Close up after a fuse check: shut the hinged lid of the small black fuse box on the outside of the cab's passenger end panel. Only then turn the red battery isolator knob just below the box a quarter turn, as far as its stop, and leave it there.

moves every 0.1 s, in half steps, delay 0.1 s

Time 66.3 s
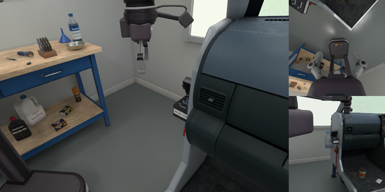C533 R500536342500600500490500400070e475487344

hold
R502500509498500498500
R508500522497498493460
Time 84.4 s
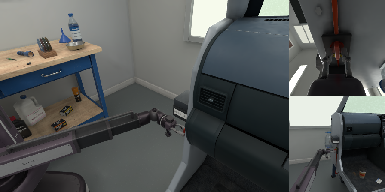C533 R542644392570500429571500570016e486644417

R500500498510500490500
R500500498523500476500
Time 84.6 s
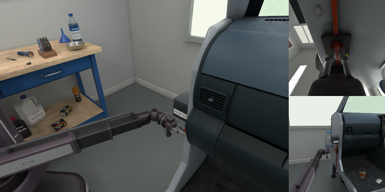C533 R543644392570500429571499570012e486644417

R500500498540500459500
R500500498555500443500
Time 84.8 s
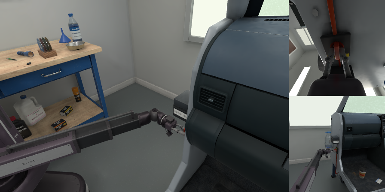C533 R543644392570500429571488570012e486644417

R500500498565500435500
R500500498568500431500
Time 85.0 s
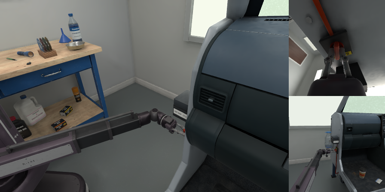C533 R543644392570500429565460565012e486645417

R500500498568500431500
R500500498568498431500
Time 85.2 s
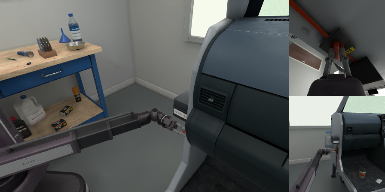C533 R543644392570499429551430551012e486645417

R500500498563498437500
R500500498555498445500
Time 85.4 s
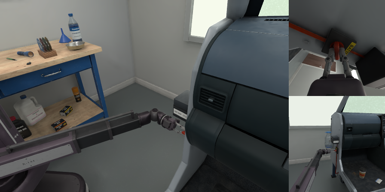C533 R543644392570499429530410530012e486644417

R500500498545500456500
R500500498533500467500
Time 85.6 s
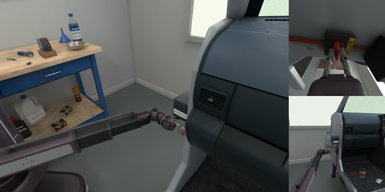C533 R543644392570500429510401511012e486644417

R500500498517500483500
hold
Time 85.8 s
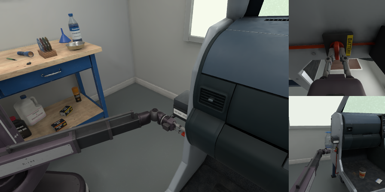C533 R543644392570500429498400499012e486644417

hold
R500500498505500497523
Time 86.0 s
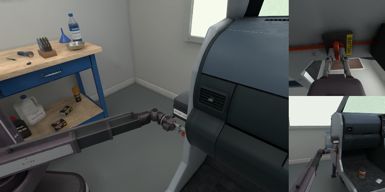C533 R543644392570500429496400497013e486644417

hold
hold
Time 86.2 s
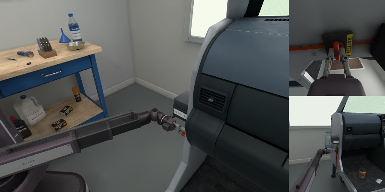C533 R543644392570500429496400497013e486644417

R500500502
hold
